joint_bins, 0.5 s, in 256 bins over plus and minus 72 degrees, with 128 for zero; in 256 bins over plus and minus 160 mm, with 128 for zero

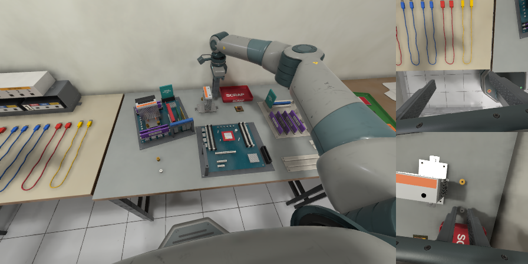R joints 88 24 -96 53 -87 83 -55, 785 -244 36, -1 0 -100, 100 -10 -1, 24. L joints -2 117 14 113 -61 89 -151, 426 492 306, 0 0 -100, 3 -100 0, 128. Torso joints 621. Base. Head -12 52. Camera 129 -14 559, 60 -12 -79, -20 -98 0

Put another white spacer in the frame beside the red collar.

127 128 128 127 128 127 128 48 128 128 128 128 128 128 128 255 128 128 128 128 128 128
